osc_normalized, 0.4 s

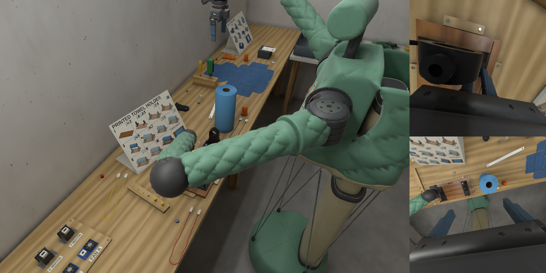R 629 -128 620, 0 0 -100, 0 -100 0, 110. L 622 273 50, 0 17 -98, 100 0 0, 17. Base. Camera 146 1041 1098, 32 -67 -67, -90 -43 -1

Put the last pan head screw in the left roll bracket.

[-0.001, -0.002, 0.000, 0.000, 0.000, 0.000, -1.00, 0.285, 0.132, 0.274, -0.001, -0.001, 0.307, 0.69, 0.000, 0.000, 0.000]
